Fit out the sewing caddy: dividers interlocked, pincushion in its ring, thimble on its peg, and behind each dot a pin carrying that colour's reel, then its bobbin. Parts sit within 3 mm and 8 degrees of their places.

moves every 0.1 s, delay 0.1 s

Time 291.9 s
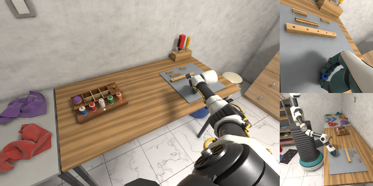C544 R601659419500600500530500595013t515532624i524560625m506561625r490540560l479540554e581598316 E463543

R499497498r500501498l500501498
hold
R499493498
R499486498r499502499
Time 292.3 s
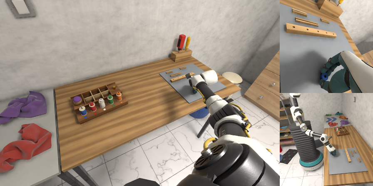C544 R601658419500600500530500595014t515532624i524560626m506561625r491541557l479541552e581598316 E463543

R493480496500498500500
R480478492500494500500
R465479488500490500500
R454482485500487500500
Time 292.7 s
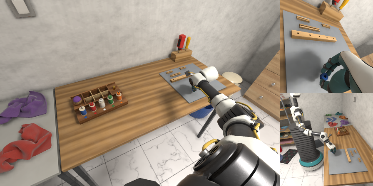C544 R596651418500600500525500597014t515532624i524560626m506561625r490542557l478541552e586595313 E463543

R448485484500485500500t501510497i499495498m500495498
R446489483500484501500t501511497i499494498l500501499
R445491484500483501500r500501499
R445491484500483501500
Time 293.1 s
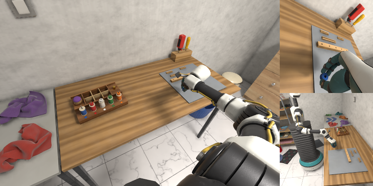C544 R575647412500600501504499600013t515532624i523560625m506561625r490543556l478542551e595589309 E463543

R445492484500483501500
R445492484500483500500t501509498i499495499
R445492484500484500500t501510497
R445493484500484501500t501507498i500496499m500496498
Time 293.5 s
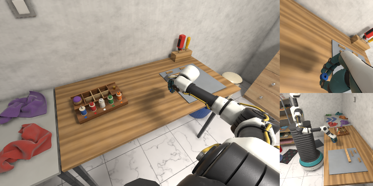C544 R553644406500600501480499598013t515532624i523560626m506561625r490543556l478542551e594592308 E463543

R446493484500484501500
R446493485500483500500
R445493485500483500500t501508498l500500501
R445493485500484501500
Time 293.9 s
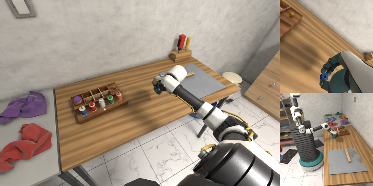C544 R531642400500600501458499591014t515532624i524559626m506561625r490543556l478542551e584604308 E463543

R445493484500484501500
R446493484500484500500
R446492484500483500500
R446492484500483500500
